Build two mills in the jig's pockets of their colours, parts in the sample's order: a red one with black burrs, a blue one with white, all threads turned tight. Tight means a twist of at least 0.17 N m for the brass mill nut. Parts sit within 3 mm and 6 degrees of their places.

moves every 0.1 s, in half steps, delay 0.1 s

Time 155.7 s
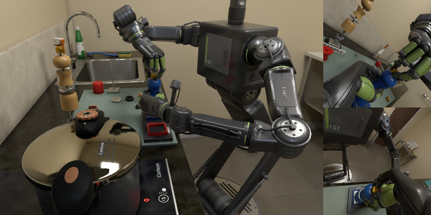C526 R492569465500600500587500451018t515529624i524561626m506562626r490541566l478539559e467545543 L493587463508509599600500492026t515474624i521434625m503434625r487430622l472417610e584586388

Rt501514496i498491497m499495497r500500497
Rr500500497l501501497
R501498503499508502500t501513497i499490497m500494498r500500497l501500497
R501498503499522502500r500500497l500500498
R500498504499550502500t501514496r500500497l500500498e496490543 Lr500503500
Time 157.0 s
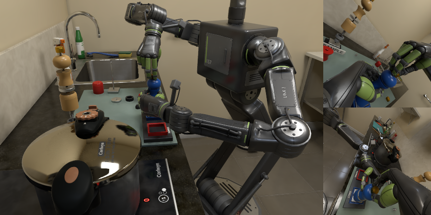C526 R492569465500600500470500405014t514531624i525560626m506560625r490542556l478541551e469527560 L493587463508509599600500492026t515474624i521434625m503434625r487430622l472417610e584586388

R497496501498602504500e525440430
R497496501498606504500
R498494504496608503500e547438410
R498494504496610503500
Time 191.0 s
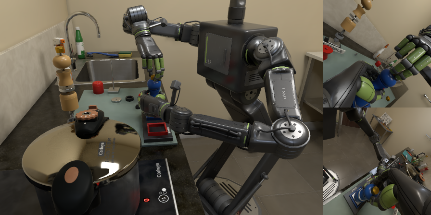C526 R493569465500600500548500412034t515522624i524571626m506571625r490540566l479539560e467537556 L493588464508509599600501492033t515479625i521432626m504430626r488428622l472427609e584588388

Lt501494499i500504499m500504499r500502499l500509500
Lt502482495i500511496m500508498
Lt503471490i500518494m500512496r500504499l501502500
Lt503469489i500518494l501502500
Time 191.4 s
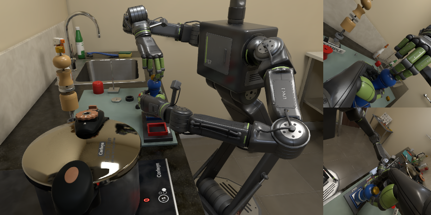C526 R493569465500600500548500412034t515522624i524571626m506571625r490540566l479539560e467537556 L493588464508509599600501492030t515477624i521433625m504431625r488428621l472432609e584588388

Lt503468489m501511497r500503500l500502500
Li499518494
Rt500505500i500493500m500495500 Lr500504499
hold
Rt500505500i500493500m500495500
Rt500504500i500493500m500495500
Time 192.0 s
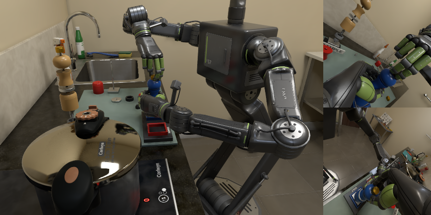C526 R493569465500600500548500412024t515526624i524565626m506566626r490540566l479539560e467537556 L493588464508509599600501492029t516476624i521433625m505432626r487429621l472431609e584588388

Rt500504500i500493500m500495500
Rt500504500i500498499m500495500
Rt500501500i499496499m500499500
Rt501513496i498491497m500494497r500500498l500500499
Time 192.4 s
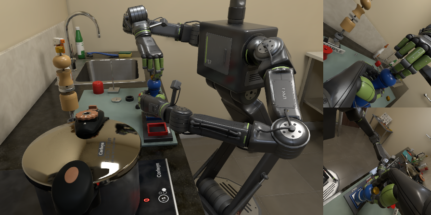C526 R493569465500600500548500412018t515529625i524561626m506562626r490540566l479539560e467537556 L493588464508509599600501492029t516476624i521433625m505432626r487429621l472431609e584588388

Rt502522492i498486495m500490495r500500497l501500497
Rt502523492i498486495m500489495r500500497
R502498501500502500500i497486495m500489495r500500497l501500497
R502498501500514500500r500500497
R501498503500530500500t503522492m499489495r500500497l500500498e503482515
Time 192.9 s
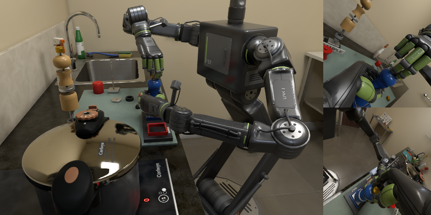C526 R493569465500600500546500411014t514531624i524559626m507561625r490540562l479539556e467537557 L493588464508509599600501492029t516476624i521433625m505432626r487429621l472431609e584588388

R501498503499552502500r500500497l500500498
R498498504499566502500t506525490i497486495m499487494l500501498
R499498502499546502500t508528489i497485495m499484493r500501497l500501498
R497498501499518502500t508531487i497486494m499482492l500501498
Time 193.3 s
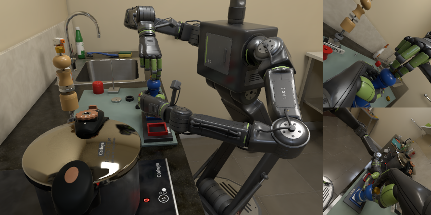C526 R493569465500600500514500401013t512532624i524557625m506563625r491540559l479540554e468531560 L493588464508509599600501492029t516475624i521432625m505431626r487428621l472431609e584588389

Rt505530487i497488495m500482491 Lt501471490i500520494l501503499
R498498504t505531487m500481491r499501499l500501499
Rl500501499
hold
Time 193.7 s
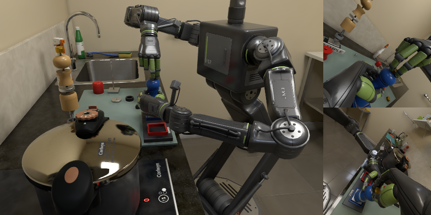C526 R493569465500600500507500400010t515533624i523554624m506563625r490541557l478541552e468530560 L493588464508509599600501492029t516475624i521432626m505431626r487428621l473432609e584588389

Rt504523491i498492497m500485494r500501499
Rt501508498i499497499m500495498r501500500 Lm499512496r501504499l500501500
Rt500499500i500501500m500501500
Rt500497500i500503500m500503500r500499501
Rt500495500i500504500m500504500l500500501
Rt501491500i500513500m500509500r499500503l500500503
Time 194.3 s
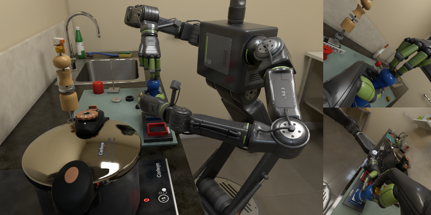C526 R493569465500600500507500400016t514530624i524556625m506566625r491541557l478542551e468530560 L493588464508509599600501492029t516475624i521432626m504431626r488428621l473431609e584588389

Rt501494500i500516500m501508500r500499504l500499503
Ri499514499m501501500r500501505l501498505
Ri500504500r500500505l501498504
Ri500498501r500500504l500500503
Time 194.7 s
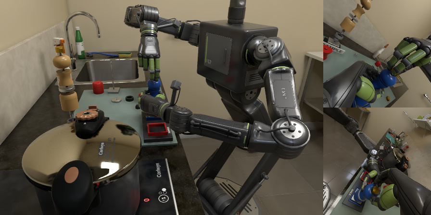C526 R493569465500600500507500400034t515523624i524573625m507572626r490541562l479540556e468530560 L493588464508509599600501492029t515476624i521433626m504432626r488428621l473431609e584588388

Rr500499503l500500502
Rt500501500
hold
R504498502500498500500t500499500i500499499m500499499l500499501
R504498500500486500500t500501501i500499500m500499500
